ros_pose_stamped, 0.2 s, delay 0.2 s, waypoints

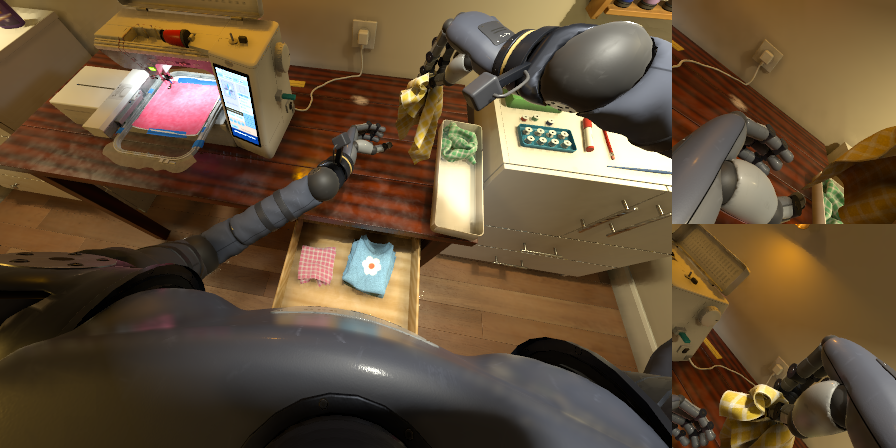R 534 -72 547, 43 30 -85, 70 48 52, 0, tips 13 37 125, 22 51 126, 3 54 127, -13 47 122, -28 49 110. L 571 -25 359, 47 -85 -22, -87 -49 0, 32, tips 15 -23 125, 21 -71 126, 4 -70 126, -12 -70 122, -28 -72 109. Base. Camera 110 11 802, 41 8 -91, 19 -98 0
right_pose: {position: {x: 0.5338, y: -0.0719, z: 0.5470}, orientation: {x: 0.447, y: 0.852, z: 0.240, w: 0.126}}
right_gripper: {position: 0.0001}
right_thumb: {thumb_x: 0.0133, thumb_y: 0.0373, thumb_z: 0.1251}
right_index: {index_x: 0.0222, index_y: 0.0507, index_z: 0.1258}
right_middle: {middle_x: 0.0032, middle_y: 0.0540, middle_z: 0.1269}
right_ring: {ring_x: -0.0128, ring_y: 0.0471, ring_z: 0.1220}
right_little: {little_x: -0.0279, little_y: 0.0486, little_z: 0.1095}
left_pose: {position: {x: 0.5712, y: -0.0251, z: 0.3594}, orientation: {x: 0.672, y: -0.397, z: 0.539, w: 0.316}}
left_gripper: {position: 0.0321}
left_thumb: {thumb_x: 0.0149, thumb_y: -0.0232, thumb_z: 0.1246}
left_index: {index_x: 0.0210, index_y: -0.0705, index_z: 0.1256}
left_middle: {middle_x: 0.0039, middle_y: -0.0700, middle_z: 0.1257}
left_ring: {ring_x: -0.0123, ring_y: -0.0704, ring_z: 0.1218}
left_little: {little_x: -0.0276, little_y: -0.0724, little_z: 0.1088}
base: {forward: 0.0000, left: 0.0000, turn_left: 0.000}

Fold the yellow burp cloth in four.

right_pose: {position: {x: 0.5339, y: -0.0720, z: 0.5472}, orientation: {x: 0.447, y: 0.852, z: 0.240, w: 0.126}}
right_gripper: {position: 0.0000}
right_thumb: {thumb_x: 0.0202, thumb_y: 0.0775, thumb_z: 0.1036}
right_index: {index_x: 0.0179, index_y: 0.0275, index_z: 0.1137}
right_middle: {middle_x: 0.0049, middle_y: 0.0402, middle_z: 0.1197}
right_ring: {ring_x: -0.0127, ring_y: 0.0476, ring_z: 0.1217}
left_pose: {position: {x: 0.5779, y: -0.0309, z: 0.3620}, orientation: {x: 0.671, y: -0.387, z: 0.546, w: 0.319}}
left_gripper: {position: 0.0316}
left_thumb: {thumb_x: 0.0150, thumb_y: -0.0231, thumb_z: 0.1246}
left_index: {index_x: 0.0210, index_y: -0.0696, index_z: 0.1256}
left_middle: {middle_x: 0.0039, middle_y: -0.0700, middle_z: 0.1256}
left_ring: {ring_x: -0.0123, ring_y: -0.0705, ring_z: 0.1218}
left_little: {little_x: -0.0275, little_y: -0.0726, little_z: 0.1088}
base: {forward: 0.0002, left: 0.0000, turn_left: 0.000}
